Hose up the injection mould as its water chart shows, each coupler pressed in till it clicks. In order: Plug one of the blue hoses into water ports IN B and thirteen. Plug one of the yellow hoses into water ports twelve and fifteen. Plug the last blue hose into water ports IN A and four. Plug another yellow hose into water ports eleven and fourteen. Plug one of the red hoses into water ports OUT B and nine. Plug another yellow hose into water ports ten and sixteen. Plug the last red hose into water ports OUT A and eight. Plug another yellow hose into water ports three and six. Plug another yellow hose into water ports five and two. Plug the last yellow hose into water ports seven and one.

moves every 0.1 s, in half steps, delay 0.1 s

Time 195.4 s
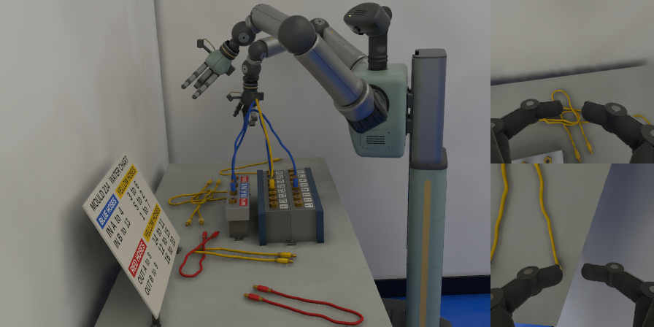C517 R491638831489599509465488593017t500481629i523603629m500516631r477603629e567552849 L455582730432570519524498597017t500518629i523400631m500484630r477400631e529536647

R470470505504494504500 L583498575502496500500e531452569
R486484503502496502500 L575498565502496498500e523466563
L566498557
L550498544
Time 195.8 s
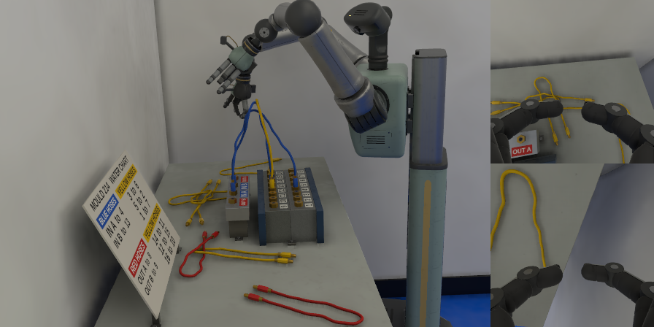C517 R484632833486598512460483590017t500481629i523603629m500516631r477603629e564549844 L473582746431570518522497598017t500518629i523400631m500484630r477400631e535526661

L535498529502498500500
L519498513
L506498502500500500500
hold
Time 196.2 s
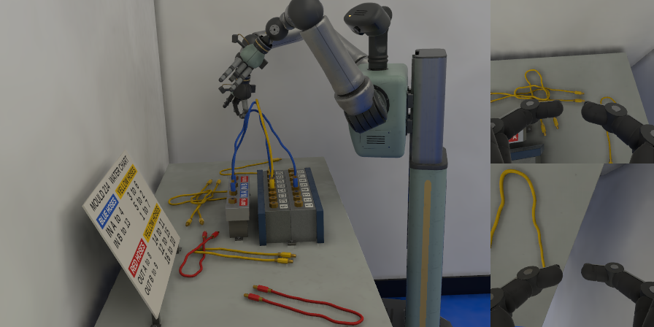C517 R484632833486598512460483590017t500481629i523603629m500516631r477603629e564549844 L480582754431570517520496598017t500518629i523400631m500484630r477400631e537524668

hold
hold
hold
R504498498 L502500496
hold
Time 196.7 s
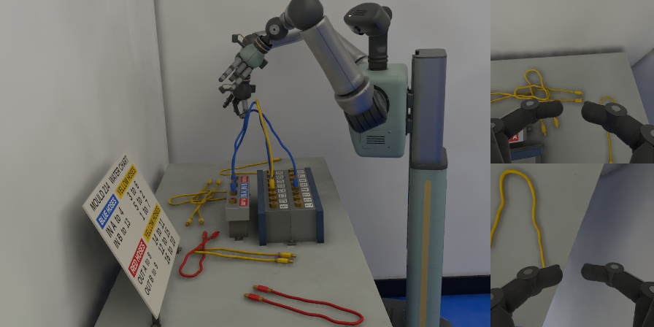C517 R484632833486598512460483590017t500481629i523603629m500516631r477603629e564549844 L480582754431570517521496598017t500518629i523400631m500484630r477400631e537524668

hold
hold
B497497500
B489490500
B477480500
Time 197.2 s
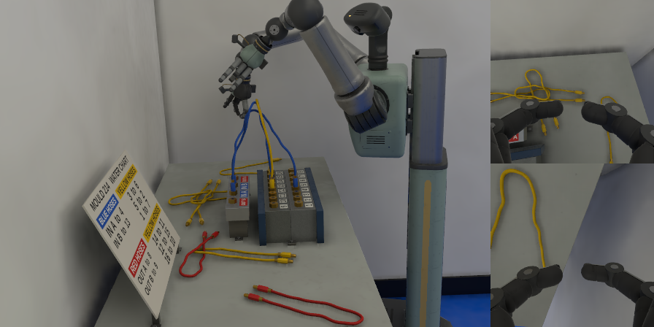C517 R484632833486598512460483590017t500481629i523603629m500516631r477603629e565549844 L480582753431571518521496598017t500518629i523400631m500484630r477400631e538524668

B467470500
L516492505 B460464499
B459463499
B462467499
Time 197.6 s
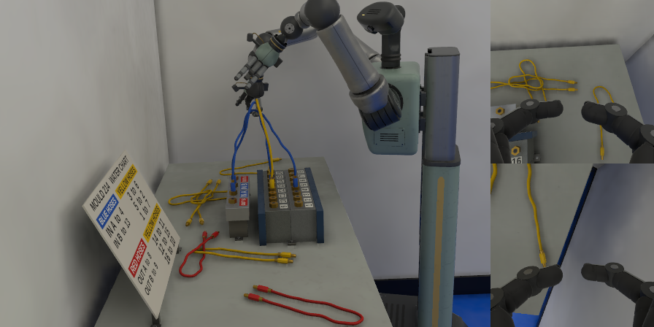C517 R500631840486598513460483590017t500481629i523603629m500516631r477603629e581549852 L496582761431570518521496598017t500518629i523400631m500484630r477400631e554524675

B470473500
B480482500
B492492500
hold
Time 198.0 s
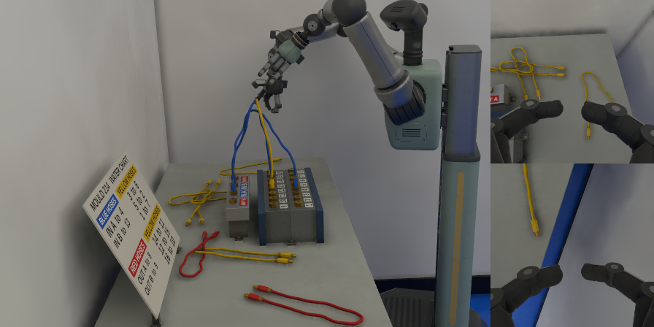C517 R517631849486598512461483590017t500481629i523603629m500516631r477603629e596549859 L513581770431570517521496598017t500518629i523400631m500484630r477400631e569524683

hold
hold
hold
hold
